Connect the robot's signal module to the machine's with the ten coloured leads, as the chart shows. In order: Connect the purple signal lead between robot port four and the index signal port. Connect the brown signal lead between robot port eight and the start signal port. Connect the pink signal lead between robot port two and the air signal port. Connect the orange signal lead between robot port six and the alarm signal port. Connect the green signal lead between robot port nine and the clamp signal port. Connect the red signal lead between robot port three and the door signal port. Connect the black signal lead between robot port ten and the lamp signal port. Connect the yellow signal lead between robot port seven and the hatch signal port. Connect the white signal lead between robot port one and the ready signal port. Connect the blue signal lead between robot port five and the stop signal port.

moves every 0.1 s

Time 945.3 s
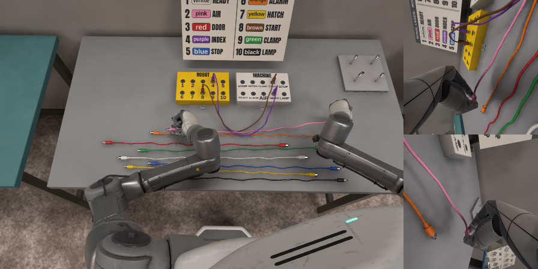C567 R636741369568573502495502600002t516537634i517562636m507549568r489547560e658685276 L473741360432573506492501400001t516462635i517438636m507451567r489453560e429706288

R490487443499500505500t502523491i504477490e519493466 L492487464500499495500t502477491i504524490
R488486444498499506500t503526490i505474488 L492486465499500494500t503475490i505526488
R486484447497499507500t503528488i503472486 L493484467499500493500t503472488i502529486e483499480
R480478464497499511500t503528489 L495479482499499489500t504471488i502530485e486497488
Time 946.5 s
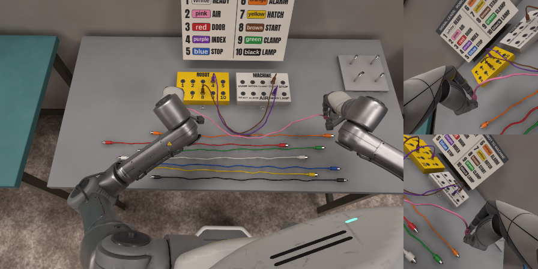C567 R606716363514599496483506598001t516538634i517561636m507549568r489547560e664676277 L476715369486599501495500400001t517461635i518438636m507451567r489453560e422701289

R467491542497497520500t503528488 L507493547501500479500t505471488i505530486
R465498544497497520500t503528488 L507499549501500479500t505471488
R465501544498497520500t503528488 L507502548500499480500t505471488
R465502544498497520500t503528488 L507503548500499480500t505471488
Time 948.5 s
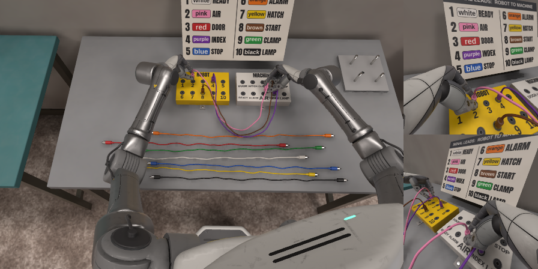C567 R564738405444581483469499595002t516537635i518562636m507549568r489547560e628690306 L488739420558581499498500400001t516462635i518438636m507451567r489453560e444698307

Rt501515495i502485495 Lt503485495i503515494
Rt501515495
Rt501515496
Rt502515495
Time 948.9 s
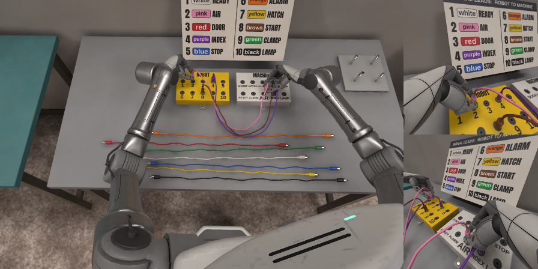C567 R564738405444581483469499595001t516537635i517562636m507549568r489547560e628690306 L488739420558582499498500400001t516462635i518438636m507451567r489453560e444698307

Rt502515495 L501498498
Rt502515495
Rt502515495
Rt502515495
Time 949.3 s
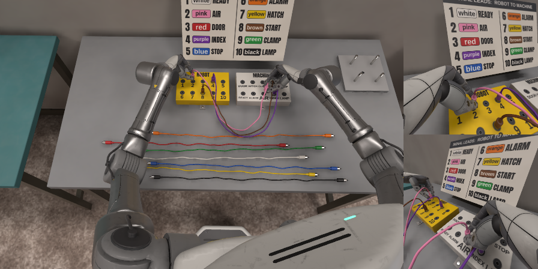C567 R564738405444581483469499595001t516537635i517562636m507549568r489547560e628690306 L488738420558582499498500400001t516462635i518438636m507451567r489453560e444698307

Rt502515495
R499501499t502515495 L500500499
R499504499499500500500t502515495 L499504499499500500500
R499506499t502515495 L499506499
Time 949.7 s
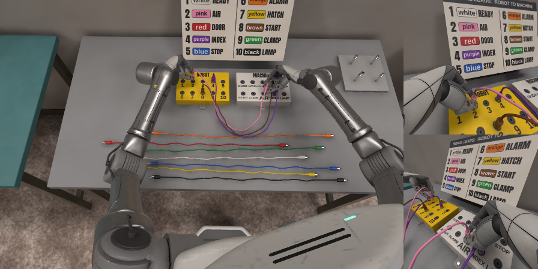C567 R564739405444581482469500595002t516537635i517562636m507549568r489547560e627690306 L488739420558582499498500400001t516462635i518438636m507451567r489453560e444698308

R499506499t502515495 L500505499
R500505499t502515495 L500503499
R500504499t502516495i503483494 L500503499
R500504499t502519494i503480493 L500503499
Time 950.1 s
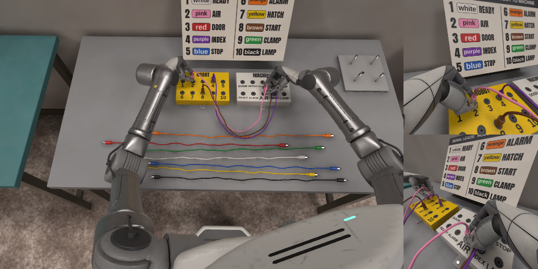C567 R564741405445581482469500595001t516537635i517562636m507549567r489547560e626691306 L488741420558581498498499400001t516462635i518438636m507451567r489453560e444698308

R499505499t502522492i504478491 L500504499
R500505499t503525490i505475489 L500504499t504482494i502517494
Rt503528489i505473487 L500504499t505479493i503520492
Rt504531487i506471486 Lt505476491i504523490
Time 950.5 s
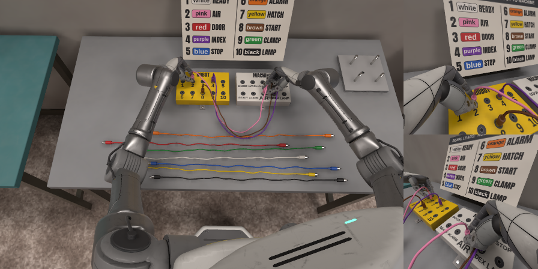C567 R564742405444581482469500595001t516537635i517561636m507549567r489547560e626691306 L488742420558581499498500400001t516462635i517438636m507451567r489453560e445698308

Rt504531487 Lt505474490i504525489
Rt504531487 Lt505472488i505528487
R500504498t504531487i506471486 Lt506470487i506529486
R500505499t504531487 L501504499
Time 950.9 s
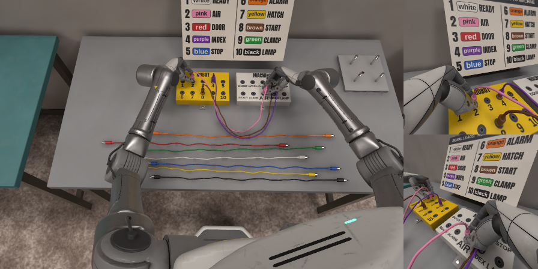C567 R564742405444581482469500595001t516537635i517560636m507549567r489547560e625691306 L488742420558581499498500400000t517461634i518438636m507451567r489453560e445698308

R500507499t504531487 L501506499t505471488
R500509499t504531487 L501508499
R500510499t504531487 L500510499
R500511499t504531487 L500511499499500500500
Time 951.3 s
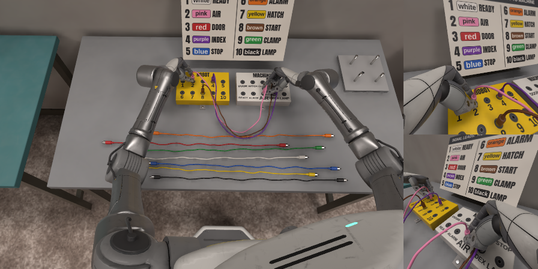C567 R564743405444581483469499595001t516537635i517560636m507549567r489547560e625691307 L488743420558581499498500400000t517461634i517438636m507451567r489453560e445698309

R500511499t504531487 L501511499
Rt504531487
Rt504531487 L501507499
R500507498t504531487
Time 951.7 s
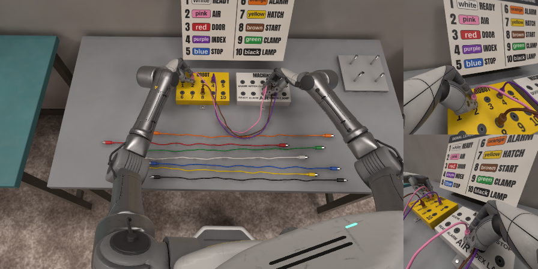C567 R564744405445581483469499595001t516537635i517560636m507549567r489547560e624691307 L488744420558581499498500400000t517461635i517438636m507451567r489453560e446698309

R500506498t504531487
R500504498t504531487 L501504499
R500503498t504531487 L501503499
R500502498t504531487 L501503499
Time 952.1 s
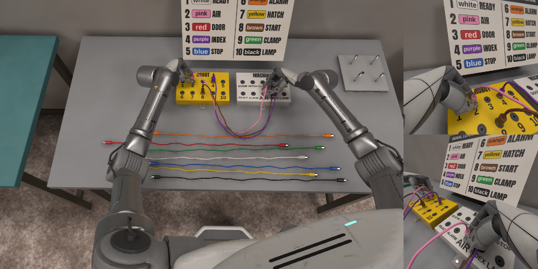C567 R564744405445581483469500595001t516537635i517560636m507549567r489547560e624691307 L488744420558581498498499400000t516462635i517439636m507451567r489453560e446698309

Rt504531487
Rt504531487
Rt504531487
Rt503529488i505472487m500500501r500499500 Lt503482494i503518493
Rt502518494i503484493m500500503r500498504 Lt500497499i500503499
Rt500503498i500500498m500497507r500499505 Lt500501500i500499500
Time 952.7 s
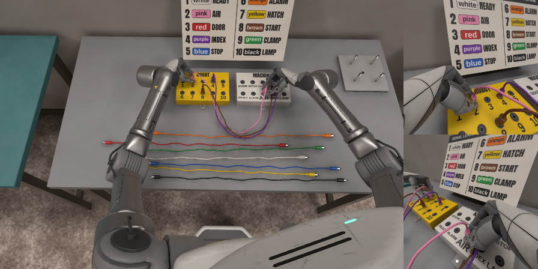C567 R564744405445581482469500595001t516537635i518561636m507548568r489546561e625691306 L488744420558581498498499400002t516463635i517438636m507451567r489453560e445698308

Rt499495499i498507499m500500508r500497508
R500502499t499495500i499508500m500500506r500498509 Lt500500499i500499500
Rt499495500i499507500m500500504r500499508 Lt500500499
Ri499503500m500500505r500500505 Lt499503500i499496500
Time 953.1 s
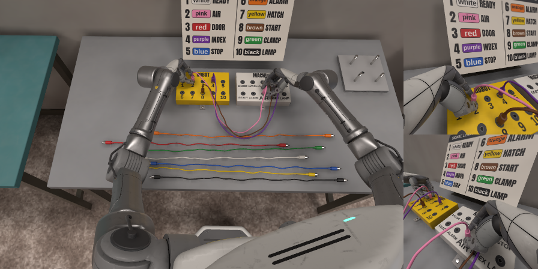C567 R564744405445581482469500595010t516532634i516569635m507547578r489542572e625691306 L488745420558581498498499400005t516465634i517436636m507451567r489453560e446698308

Rm500501506r500501504 Lt499505500i499494499m500500502r500502504
Ri500499500m500501505 L500499499t499504500m500502508r500501505
Lt500501500i500498500m500501505r500501506
Lm499501508r500501506
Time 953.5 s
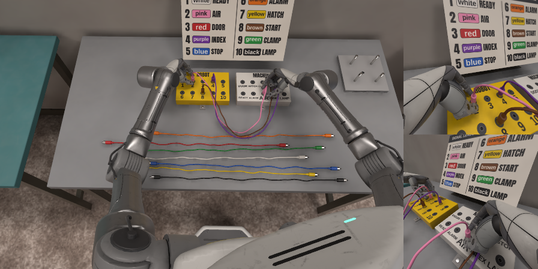C567 R564744405445582483470500595010t515531634i516569635m507548583r489543574e625691306 L488745420558581498498499400011t515468634i516430635m507453573r489455566e446698308

Rt500500501 Lr500501505
R502499499r500501500 L499497499m500500505r500502504
R504493499m500500499 L497491499
R507484499r499501499 L494483499m500500502
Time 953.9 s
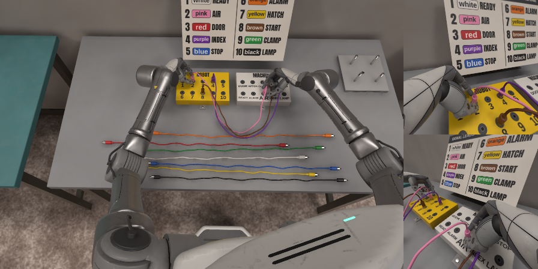C567 R565742405445581482469500595010t515532635i516569635m507548583r489544574e626691306 L488743420558581498498499400010t515468634i517431636m507453579r489457571e445698308

R510474499m500499498r499501498 L491474499
R512467499500500499500t500501500r500500498 L489469499500500502500
R512466499501501495500m500499498e516484504 L490469498501501505500
R512467496501502490500m500500499 L491470496501502510500
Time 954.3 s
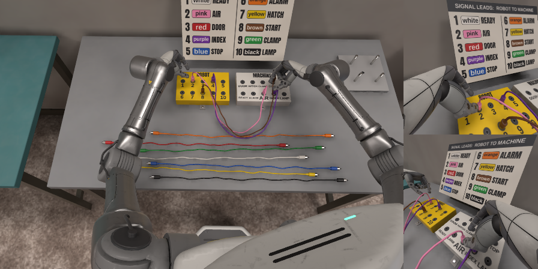C567 R569732405447583483470500595009t515532635i517568635m507547581r489544572e632687305 L484733420556583499498500400010t515468634i517431636m507454580r489457571e440696308

R516466492502504485500m500500499 L488468492501502515500
R521467487503504482500 L486467486502502518500e481489502
R526475481503504481500 L484474477502502519500
R529485475503504481500 L484483469501502519500
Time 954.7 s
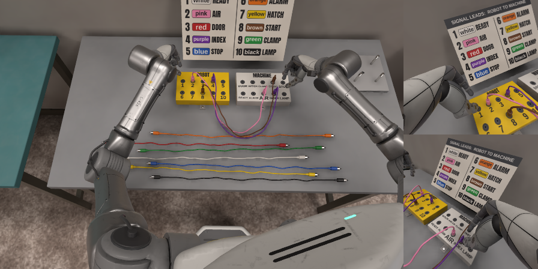C567 R580720400470595489477504597009t516532635i517568635m507547580r489544572e642681303 L476720414531595501496502400010t515468634i517431636m507454580r489457571e432693307

R531495472503504482500 L485493463501503519500
R531501470502504481500 L487500461501503519500
R530504470502504481500 L488504461501503519500
R529506470502504481500 L488507461501502519500
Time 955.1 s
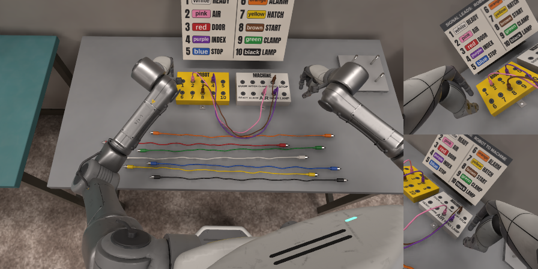C567 R593720388495600495485505599009t516532635i517568635m507547580r489544572e650680295 L470720399505600503492503400010t515468634i517431636m507454580r489457571e425696299

R529510470502504481500 L488510461500502519500
R528512471502504481500 L489513462500502519500
R528517472503504480500 L489517463500503519500
R526521473502504480500 L490521465501503519500
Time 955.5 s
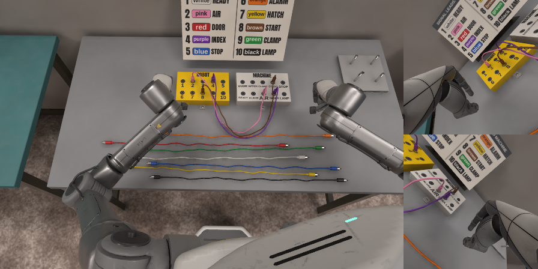C567 R606726377522598498492503600009t516532635i517568635m507547580r489544572e655681287 L464725384479598505488503401010t515468634i517431636m507454580r489457571e419698290

R525525474502504481500 L491525466501502519500
R523527476502504481500 L491527468501502519500
R522528477502504482500 L491527471501502518500
R519525480502503483500 L492525475501502517500
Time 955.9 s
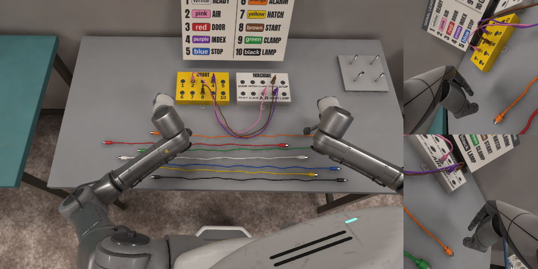C567 R616736367545589499499502600009t516532635i517568635m507547580r489544572e656685280 L459736372455589509485502401010t515468634i517431636m507454580r489457571e417702281

R516521484502503486500 L494521479500501514500e499504491
R512516487502502489500 L496516483500501511500e499502494
R509512490501502492500 L496512487500501507500
R507509492500501495500 L497509490500501505500
